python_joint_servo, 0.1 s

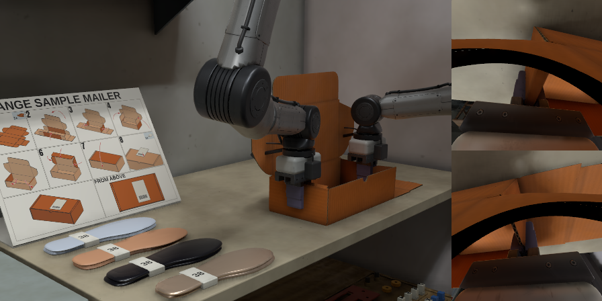R joints -12 17 -28 99 9 -80 16, 268 -177 836, 0 0 -100, 25 -97 0, 3. L joints -4 24 -58 102 9 -80 74, 197 94 838, 0 0 -100, 25 -97 0, 9. Torso joints 596. Base. Camera -760 857 1193, 84 -51 -20, -52 -85 -1
right.servo_j([-0.209, 0.300, -0.494, 1.728, 0.160, -1.401, 0.271])
right.gripper.move(0.003)
left.servo_j([-0.071, 0.415, -1.014, 1.779, 0.160, -1.390, 1.284])
left.gripper.move(0.009)
torso.move(0.596)
base.move(0.000, 0.000, 0.000)

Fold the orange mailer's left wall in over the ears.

right.servo_j([-0.209, 0.301, -0.493, 1.725, 0.162, -1.398, 0.270])
right.gripper.move(0.000)
left.servo_j([-0.071, 0.413, -1.015, 1.778, 0.161, -1.389, 1.284])
left.gripper.move(0.000)
